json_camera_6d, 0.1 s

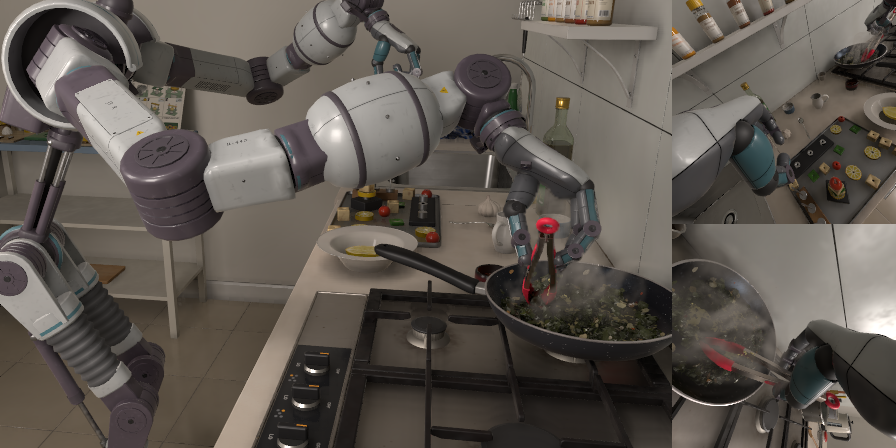R 278 40 848, -18 95 -25, 95 10 -30, 22, tips 23 34 153, 30 78 154, 6 76 153. L 147 -336 1588, -7 98 17, -90 -14 42, 7, tips 24 -38 133, 26 -78 135, 9 -54 93. Base. Camera 480, 0 -95 -32
{"right": {"position": [0.278, 0.040, 0.848], "rotation": [0.264, 0.288, 0.921, 0.948, 0.100, -0.303], "gripper": 0.022, "thumb": [0.023, 0.034, 0.153], "index": [0.030, 0.078, 0.154], "middle": [0.006, 0.076, 0.153]}, "left": {"position": [0.147, -0.336, 1.588], "rotation": [-0.435, 0.117, -0.893, -0.897, -0.137, 0.419], "gripper": 0.007, "thumb": [0.024, -0.038, 0.133], "index": [0.026, -0.078, 0.135], "middle": [0.009, -0.054, 0.093]}, "base": [0.000, 0.000, 0.000]}

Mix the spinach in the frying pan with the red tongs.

{"right": {"position": [0.307, 0.047, 0.814], "rotation": [0.254, 0.344, 0.904, 0.948, 0.096, -0.303], "gripper": 0.007, "thumb": [0.022, 0.067, 0.141], "index": [0.029, 0.056, 0.145], "middle": [0.007, 0.063, 0.148]}, "left": {"position": [0.147, -0.335, 1.588], "rotation": [-0.435, 0.117, -0.893, -0.897, -0.138, 0.419], "gripper": 0.007, "thumb": [0.024, -0.038, 0.133], "index": [0.027, -0.078, 0.135], "middle": [0.009, -0.054, 0.093]}, "base": [0.000, 0.000, 0.000]}
